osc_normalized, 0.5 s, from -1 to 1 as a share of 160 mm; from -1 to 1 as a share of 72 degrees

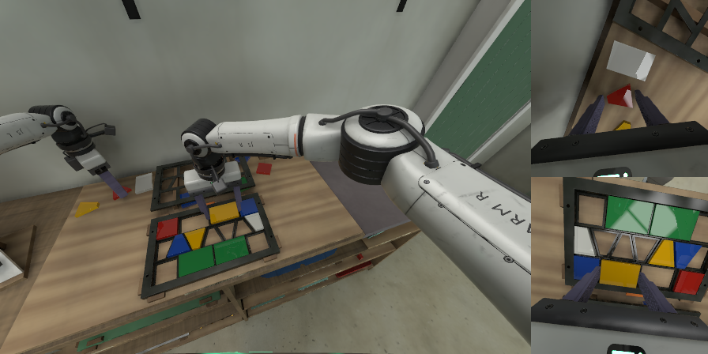R 455 128 41, 0 1 -100, -31 95 1, 84. L 552 514 32, 0 1 -100, -62 -79 0, 69. Base. Head 0 46. Camera 151 0 501, 70 0 -72, 0 -100 0

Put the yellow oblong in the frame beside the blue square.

[0.000, 0.002, -0.003, -0.007, 0.000, 0.000, -0.50, 0.001, 0.001, -0.003, 0.000, 0.000, 0.000, 0.38, 0.000, 0.000, 0.000, 0.000, 0.000]
